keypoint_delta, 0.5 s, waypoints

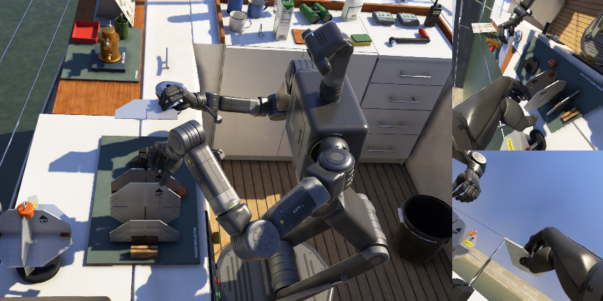R -87 1151 1382, -83 19 -53, -11 -98 -18, 0, tips 17 35 125, 21 46 116, 5 46 113, -11 44 113, -22 45 101. L -56 1074 994, -34 91 -24, 7 -23 -97, 40, tips 15 -19 124, 21 -74 125, 4 -74 125, -12 -75 122, -27 -77 109. Base. Camera 1359, 8 69 72, 99 -11 0

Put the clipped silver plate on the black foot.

R501498497500501500500501500t503538481i498487490m500488489r500500501l500500500 L501500497500502504500500495t500501500i500500500m500500500r500500500l500500500 B501404500
